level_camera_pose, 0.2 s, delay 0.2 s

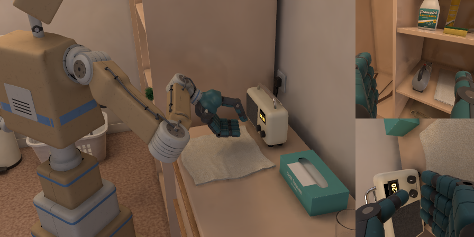R 167 749 1295, 80 60 -4, -60 80 2, 23, tips 0 -26 180, 43 23 183, 14 23 183, -14 23 183, -43 23 183. L -453 916 1927, 86 7 51, 51 -12 -85, 156, tips 0 97 180, 43 -93 183, 14 -93 183, -14 -93 183, -43 -93 183. Camera 1665, -4 48 87, 100 8 0
R542687574580560496440580502023t500500500i500500500m500500500r500500500l500500500 L387729732586507551551488415156t500500500i500500500m500500500r500500500l500500500

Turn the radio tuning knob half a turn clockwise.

R542688576583556500444583499024t500499500 L387729732586507551551487415156
